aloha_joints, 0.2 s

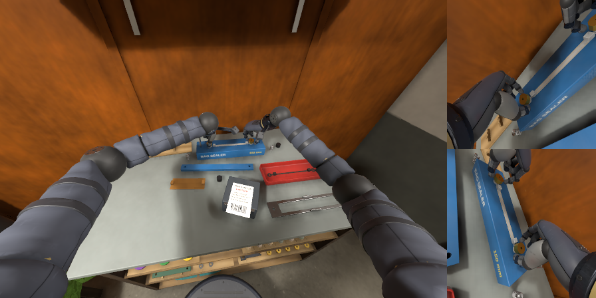R joints 61 24 -48 70 57 -64 -22, 704 -138 71, 17 -10 -98, 66 75 4, 17, tips 14 24 124, 15 70 125, 6 43 71, -9 40 63, -21 39 57. L joints 77 17 -81 75 38 -76 55, 684 68 73, 6 18 -98, -100 5 -5, 17, tips 16 -24 124, 15 -70 126, 7 -43 70, -9 -40 61, -22 -40 55. Torso joints 629. Base. Head 0 43. Camera 133 0 546, 73 0 -68, 0 -100 0
[1.337, 0.294, -1.412, 1.310, 0.658, -1.333, 0.960, 0.18, 0.016, -0.024, 0.124, 0.015, -0.070, 0.126, 0.007, -0.043, 0.070, -0.009, -0.040, 0.061, -0.022, -0.040, 0.055, 1.062, 0.426, -0.834, 1.221, 1.000, -1.126, -0.383, 0.18, 0.014, 0.024, 0.124, 0.015, 0.070, 0.125, 0.006, 0.043, 0.071, -0.009, 0.040, 0.063, -0.021, 0.039, 0.057, 0.629, 0.000, 0.000, 0.000, -0.001, 0.751]

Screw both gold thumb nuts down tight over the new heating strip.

[1.340, 0.144, -1.394, 1.136, 0.583, -1.571, 1.229, 0.14, 0.016, -0.028, 0.124, 0.015, -0.066, 0.126, 0.006, -0.043, 0.074, -0.010, -0.040, 0.066, -0.021, -0.039, 0.060, 1.119, 0.387, -0.798, 1.009, 1.309, -1.203, -0.940, 0.15, 0.015, 0.027, 0.124, 0.015, 0.066, 0.125, 0.006, 0.043, 0.075, -0.009, 0.040, 0.066, -0.021, 0.039, 0.060, 0.630, 0.000, 0.000, 0.000, 0.001, 0.751]
